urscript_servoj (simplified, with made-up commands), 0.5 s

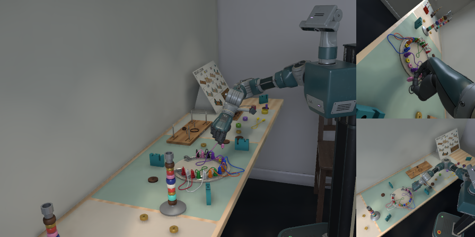R joints 60 47 -68 118 50 -66 12, 519 -59 61, 19 -15 -97, 62 78 1, 0, tips 18 39 106, 19 49 108, 7 45 63, -10 42 56, -22 41 51. Torso joints 625. Base. Camera 937 1401 699, -15 -94 -32, -98 18 -6
servoj([1.0517, 0.8141, -1.1782, 2.0569, 0.8810, -1.1475, 0.2169])
rq_move(255)
set_thumb([0.018, 0.039, 0.106])
set_index([0.019, 0.049, 0.108])
set_middle([0.007, 0.045, 0.063])
set_ring([-0.010, 0.042, 0.056])
set_little([-0.022, 0.041, 0.051])
set_torso([0.625])
set_base([0.000, 0.000, 0.0000])

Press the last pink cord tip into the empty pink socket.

servoj([1.0995, 0.4947, -1.3851, 2.1045, 0.2547, -1.7574, 0.5602])
set_thumb([0.022, 0.064, 0.087])
set_index([0.026, 0.026, 0.087])
set_ring([-0.010, 0.043, 0.056])
set_little([-0.022, 0.042, 0.051])
set_base([0.000, 0.000, 0.0001])
